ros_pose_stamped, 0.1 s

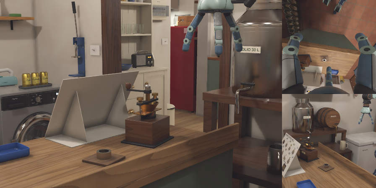R 335 83 407, 0 0 -100, 0 100 0, 142, tips 0 -82 147, 71 41 147, -71 41 147. Base. Camera -489 712 457, 88 -44 -17, -45 -89 -1
pose: {position: {x: 0.3347, y: 0.0831, z: 0.4068}, orientation: {x: 0.000, y: 1.000, z: 0.000, w: 0.002}}
gripper: {position: 0.1421}
thumb: {thumb_x: 0.0000, thumb_y: -0.0818, thumb_z: 0.1467}
index: {index_x: 0.0707, index_y: 0.0408, index_z: 0.1467}
middle: {middle_x: -0.0707, middle_y: 0.0408, middle_z: 0.1467}
base: {forward: 0.0000, left: 0.0000, turn_left: 0.000}

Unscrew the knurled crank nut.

pose: {position: {x: 0.3357, y: 0.0829, z: 0.4068}, orientation: {x: 0.000, y: 1.000, z: 0.000, w: 0.002}}
base: {forward: 0.0617, left: 0.0009, turn_left: 0.001}
